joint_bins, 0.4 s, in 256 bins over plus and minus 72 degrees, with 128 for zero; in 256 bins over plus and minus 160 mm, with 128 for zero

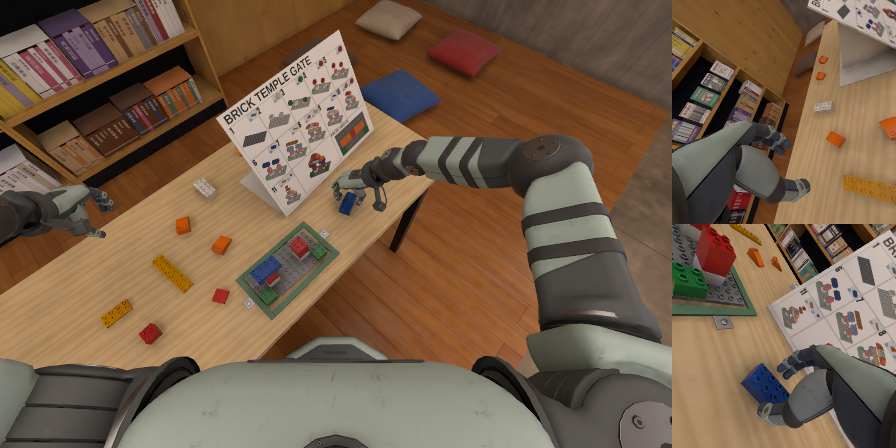R joints 89 18 50 72 13 -14 -90, 550 -36 752, -1 0 -100, 38 92 0, 44, tips 13 11 104, 20 67 105, 5 68 105, -8 34 55. L joints 170 35 -41 128 -6 8 -43, 383 444 938, -1 0 -100, -98 -18 0, 44, tips 12 -11 104, 20 -67 105, 6 -68 105, -8 -34 55. Torso joints 707. Base. Head 0 62. Camera 117 1 1423, 47 0 -88, 0 -100 0

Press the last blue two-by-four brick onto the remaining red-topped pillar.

126 127 127 126 127 128 127 138 128 128 128 128 128 128 128 128 128 128 128 128 128 128 128 128 128 128 128 139 128 128 128 128 128 128 128 128 128 128 128 128 128 128 128 128 128 128
